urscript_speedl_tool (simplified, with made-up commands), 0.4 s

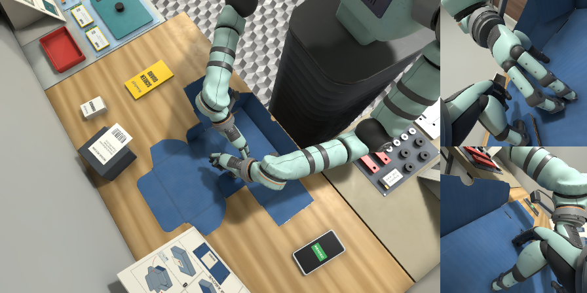R 13 828 277, 0 100 -2, 57 -1 -82, 75, tips 12 -5 104, 18 80 106, 3 84 104. L -39 817 204, -36 93 -8, 82 28 -50, 29, tips 12 -11 90, 13 -69 91, 5 -36 63. Base. Camera 841, -5 95 32, 100 5 0

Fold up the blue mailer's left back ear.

right: speedl(in_tool([0.000, 0.000, 0.000, 0.00, 0.00, 0.00]), a=5)
right: rq_move(27)
right: set_thumb([0.000, -0.008, -0.002])
right: set_index([0.000, 0.005, 0.000])
right: set_middle([0.000, 0.000, 0.000])
left: speedl(in_tool([-0.058, 0.053, -0.108, 0.25, 0.08, 0.21]), a=5)
left: rq_move(161)
left: set_thumb([0.000, 0.000, 0.000])
left: set_index([0.000, 0.000, 0.000])
left: set_middle([0.000, 0.000, 0.000])
set_base([0.000, 0.000, 0.000])
